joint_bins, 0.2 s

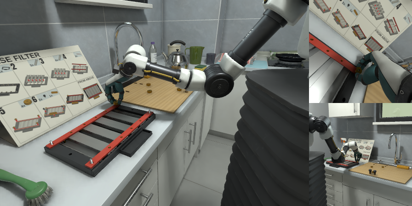R joints 27 10 82 -4 -74 23, 580 -341 47, 0 1 -100, 91 -41 -1, 17, tips 16 31 124, 24 64 125, 6 63 125, -10 40 62, -21 39 56. Torso joints 356. Base. Camera 396 349 359, 2 -90 -43, -100 -1 -2

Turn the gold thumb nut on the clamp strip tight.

144 112 97 72 108 212 6 128 128 128 128 128 128 128 128 128 128 128 127 128 128 127 128 128 128 128
